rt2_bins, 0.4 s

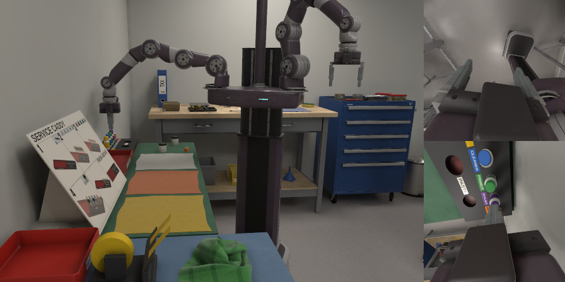R 242 -691 108, 0 0 -100, 46 -89 0, 0. L 201 403 355, 0 1 -100, -1 -100 -1, 94. Base. Camera 1664 392 431, -91 -34 -22, -35 94 1

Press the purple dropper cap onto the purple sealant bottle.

0 128 128 120 128 128 128 255 128 128 128 128 128 128 0 128 128 128
